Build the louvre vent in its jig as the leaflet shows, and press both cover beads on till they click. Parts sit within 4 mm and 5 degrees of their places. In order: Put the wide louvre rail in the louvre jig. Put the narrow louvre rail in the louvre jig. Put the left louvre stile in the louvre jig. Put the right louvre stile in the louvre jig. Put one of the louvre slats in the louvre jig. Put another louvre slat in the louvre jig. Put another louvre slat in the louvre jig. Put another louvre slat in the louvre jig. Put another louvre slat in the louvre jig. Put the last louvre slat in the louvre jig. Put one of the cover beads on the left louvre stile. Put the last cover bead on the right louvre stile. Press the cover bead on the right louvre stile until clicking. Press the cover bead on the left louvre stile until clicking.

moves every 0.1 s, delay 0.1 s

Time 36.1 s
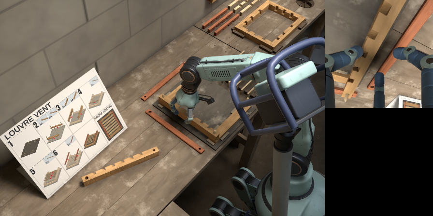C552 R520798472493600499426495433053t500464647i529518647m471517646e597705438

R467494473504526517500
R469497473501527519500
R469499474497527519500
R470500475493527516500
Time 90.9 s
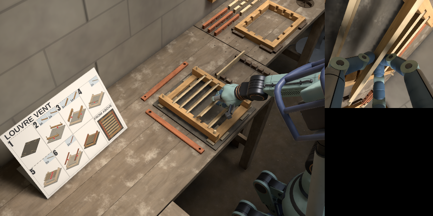C552 R554794488454578543443437552005t500484647i506504647m493504646e647701421

R494509507
R495510505
R495512506
R493513507
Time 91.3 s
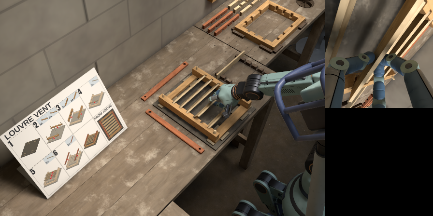C552 R551798491454578541442438553005t500484647i506504647m493504646e642702423

R493513506
R494512505
R495509505
R497507503
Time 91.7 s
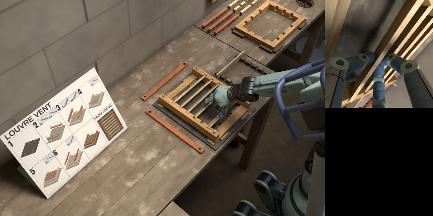C552 R549804493454578541442438553005t500485647i506504647m493504646e636702427

R498503501
hold
R500500500
hold
